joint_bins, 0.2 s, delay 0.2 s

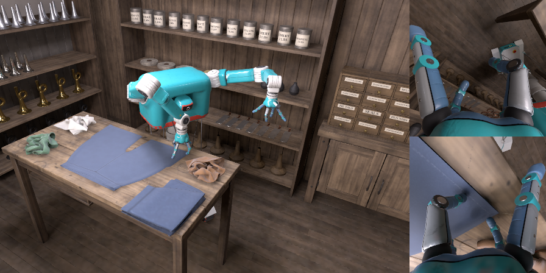R joints 120 37 -125 126 94 -39 73, 325 -126 814, 0 0 -100, 89 46 0, 55, tips 0 -35 123, 93 0 111, 0 34 123, -93 0 111. L joints 95 63 -72 77 -79 99 -30, 541 322 1019, 0 0 -100, 42 -91 0, 55, tips 0 34 123, 95 0 110, 0 -34 123, -95 0 110. Torso joints 369. Base. Camera 1618 -845 1774, -72 49 -50, 55 84 3

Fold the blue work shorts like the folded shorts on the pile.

127 128 128 128 127 128 129 111 128 129 129 128 128 128 128 128 128 128 128 128 128 128 128 128 128 128 128 111 128 128 128 128 128 128 128 128 128 128 128 128 128 128 128 128
